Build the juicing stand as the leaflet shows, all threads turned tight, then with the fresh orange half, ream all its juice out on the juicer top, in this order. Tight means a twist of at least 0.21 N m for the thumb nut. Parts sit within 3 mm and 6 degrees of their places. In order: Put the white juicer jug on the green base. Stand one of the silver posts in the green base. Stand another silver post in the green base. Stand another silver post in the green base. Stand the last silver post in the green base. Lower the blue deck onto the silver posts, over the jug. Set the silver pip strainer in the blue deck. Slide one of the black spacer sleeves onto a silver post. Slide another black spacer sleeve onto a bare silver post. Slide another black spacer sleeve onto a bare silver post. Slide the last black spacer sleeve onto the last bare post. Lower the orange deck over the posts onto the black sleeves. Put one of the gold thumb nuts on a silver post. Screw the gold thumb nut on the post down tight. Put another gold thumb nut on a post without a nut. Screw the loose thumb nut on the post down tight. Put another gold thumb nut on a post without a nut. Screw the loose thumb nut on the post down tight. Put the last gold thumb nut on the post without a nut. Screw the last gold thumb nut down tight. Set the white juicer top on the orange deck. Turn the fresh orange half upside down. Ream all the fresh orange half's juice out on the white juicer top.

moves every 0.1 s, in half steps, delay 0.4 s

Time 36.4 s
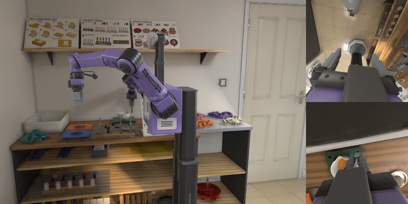C510 R445610805495594534598499517017e451536704 L401558546500600500483500599094e473503502

hold
hold
hold
hold
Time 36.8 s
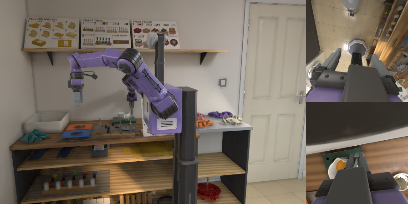C510 R446614805494594534599500517017e451539705 L401558545500600500483500599094e473503502

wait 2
R498512495
R497528492
R499538493
R501538496
R501534498
R501528498
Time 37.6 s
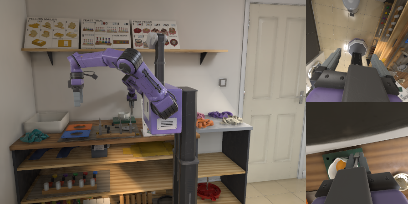C510 R446614804494594534599500517017e451539705 L401558546500600500483500599094e473503502

R501516498
hold
hold
hold
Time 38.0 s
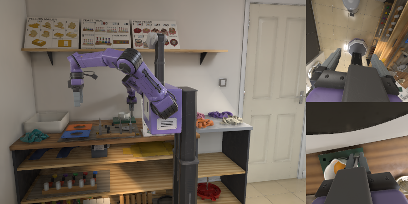C510 R445621804495594534598499517017e450542706 L401558546500600500483500599094e473503502

R501500498498500499517
hold
hold
hold
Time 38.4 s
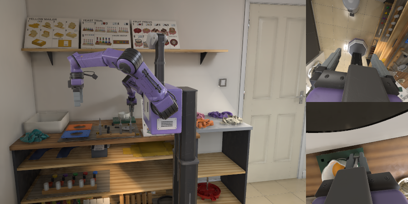C510 R445623804494594535598500517017e451543706 L401558545500600500483500599094e473503502

R500496500
R500476500
R500448500
R499414497
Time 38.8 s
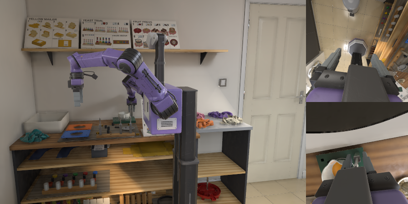C510 R445624803495594534598499517034e451543706 L401558545500600500483500599094e473503502

R500394494
R491394473
R483412446e467438442
R472444415e451438418
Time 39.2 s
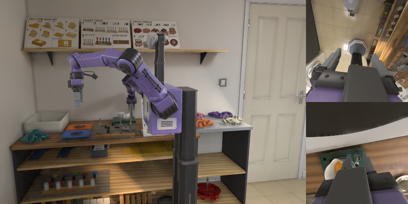C510 R445618804495594534598499517034e451541706 L401558546500600500483500599094e473503502

R465472393e446442403
R462492381e449448396
R459498376e454458393
R462500375e462466392
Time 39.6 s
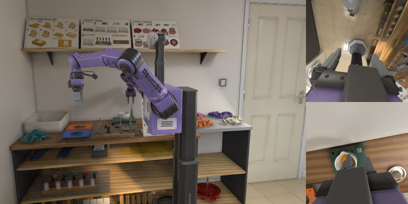C510 R444602800494594534598500517034e448530699 L402558546500600500483500599094e473503502

R463500382
R475502417e503460439
Re534448486
Re558442521
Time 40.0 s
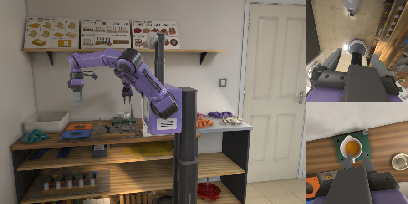C510 R436598778494594535599500517034e439521682 L401558545500600500483500599094e473503502

R500504500497498501500e565448532
Re566454535
Re565462532
Re565468532
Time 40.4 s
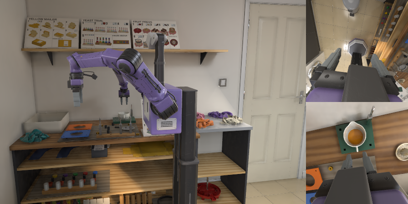C510 R432598764495594534599499517034e439513669 L401558545500600500483500599094e473503502

Re563474532
Re562478533
Re562482534
R500500500500500500505e560486533
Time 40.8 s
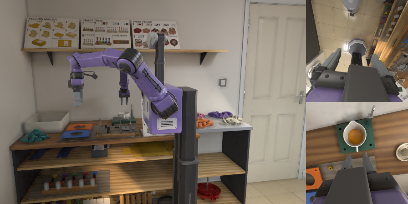C510 R433599765494594533598500518034e450505675 L401558546500600500483500599094e473503502

R491498473e536484506
R477498433e508478464
R466496396e485472429
R460496379e479472414
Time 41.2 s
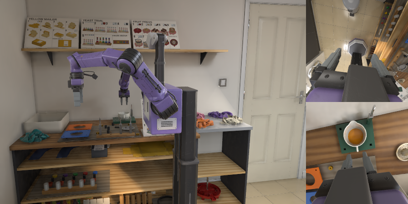C510 R432599764494594533598500518034e461501681 L401558546500600500483500599094e473503502

R461496377e480476410
R463498377e484482412
R462500379
R462500379
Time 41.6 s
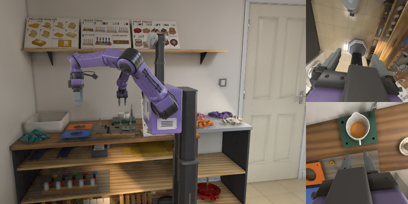C510 R428598753494594534598500518039e465497677 L401558546500600500483500599094e473503502

R460498379
R461498377
R461498377
R461498377
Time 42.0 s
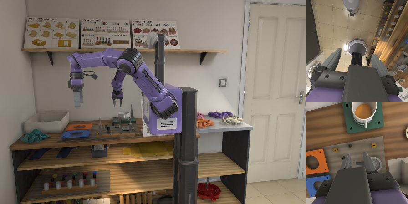C510 R421598731494594534598500518039e462493661 L401558546500600500483500599094e473503502

R460498379
R460498379
R459500378
R459502376e519510443
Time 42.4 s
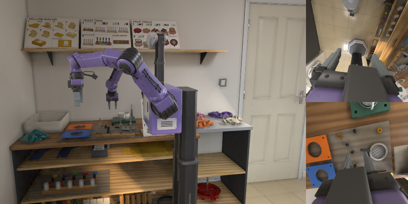C510 R414597709494594534598500518039e461493644 L401558545500600500483500599094e473503502

R459504378e520502467
R462504381e518496488
R465510400e507496499
R475516423e498498506
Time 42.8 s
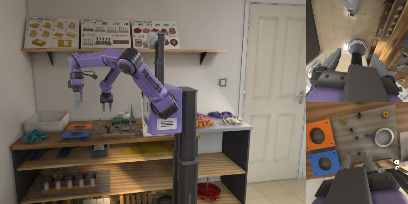C510 R408597688494594534598500518039e462495629 L401558545500600500483500599094e473503502

R483516452e494500509
hold
R497504492
hold
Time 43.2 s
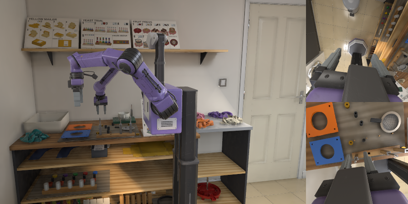C510 R402598670494594534598500518039e465495623 L401558545500600500483500599094e473503502

hold
hold
hold
hold
